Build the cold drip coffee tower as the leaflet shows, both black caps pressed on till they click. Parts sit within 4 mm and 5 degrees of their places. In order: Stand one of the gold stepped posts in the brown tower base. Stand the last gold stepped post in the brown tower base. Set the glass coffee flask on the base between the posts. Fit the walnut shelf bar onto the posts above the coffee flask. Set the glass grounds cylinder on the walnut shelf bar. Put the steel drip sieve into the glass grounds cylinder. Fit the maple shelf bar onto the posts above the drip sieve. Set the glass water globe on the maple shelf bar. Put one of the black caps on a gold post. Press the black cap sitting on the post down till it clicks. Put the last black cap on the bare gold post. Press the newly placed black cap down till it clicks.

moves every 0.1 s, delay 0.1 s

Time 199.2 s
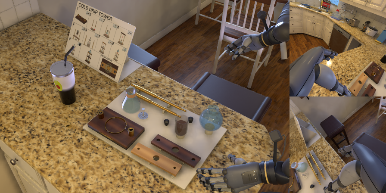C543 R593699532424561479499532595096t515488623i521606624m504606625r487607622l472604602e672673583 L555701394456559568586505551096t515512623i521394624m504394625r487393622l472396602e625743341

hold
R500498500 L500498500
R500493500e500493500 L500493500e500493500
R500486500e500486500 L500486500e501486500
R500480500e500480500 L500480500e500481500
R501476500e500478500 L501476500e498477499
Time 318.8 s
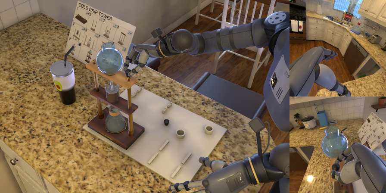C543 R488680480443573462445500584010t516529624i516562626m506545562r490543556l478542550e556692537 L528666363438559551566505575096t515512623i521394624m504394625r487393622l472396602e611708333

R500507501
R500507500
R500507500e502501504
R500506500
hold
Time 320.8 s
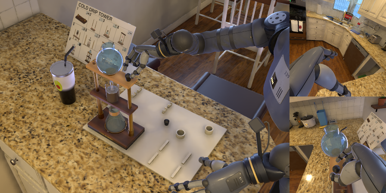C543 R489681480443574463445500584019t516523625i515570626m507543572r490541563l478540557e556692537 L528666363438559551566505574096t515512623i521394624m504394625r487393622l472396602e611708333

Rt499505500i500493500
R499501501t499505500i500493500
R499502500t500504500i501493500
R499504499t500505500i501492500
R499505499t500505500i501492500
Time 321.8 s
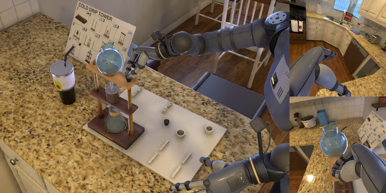C543 R488682480442572462445500584000t517532625i517551625m507543573r490541565l479539559e557693538 L529665363438559551566505574096t515512623i521394624m504394625r487393622l472396602e611708333

Rm500500497r500500497l500500498
hold
hold
R498501499t499506499i500498500
R498491499t500501500i500501500m500500501r500500501
R500485501t501498500i500501500e494488499
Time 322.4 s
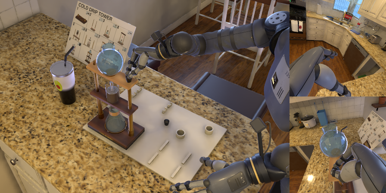C543 R488682480443573462445501584001t516532625i517551626m507543570r490541562l478539556e557693537 L529666363438559551566505574096t515512623i521394624m504394625r487393622l472396602e611708333

R505485504t500494500i499504501
R511498508500499500500t499488500i498516501m500500502r500500502l500500502
R516514511500498500500t499483499i498523500m500500503
R518526514500498500500t499481499i499524499r500500502
R520532516500498501500t500489499i500515499r500500502l501500501
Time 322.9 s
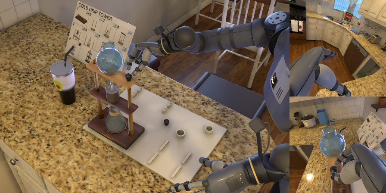C543 R492681482444573461444501583018t516521625i515565626m507543573r490541564l478539558e558693540 L529666363438559552567505574096t515512623i521394624m504394625r487393622l472396602e611708333

R523537517499497501500t499497500e532522531
R526541519499497500500t500503500e537520534
R528543519500497500500l500500501e541518534
R528544519500497501500t500502500e544514533
R528545518500497501500e547509532
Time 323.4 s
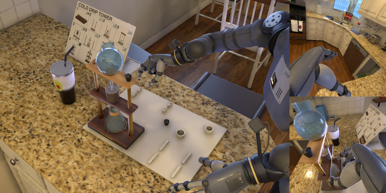C543 R507704492445572458439500580033t515513624i515580625m507543574r490541566l479539559e581705560 L528666363438559552567505574096t515512623i521394624m504394625r487393622l472396602e611708333

R527545517500497500500e547505531
R527545516499497500500e545500528
R527546515499497500500e543497525
R527546514500497501500e540494521
R526546512500497501500
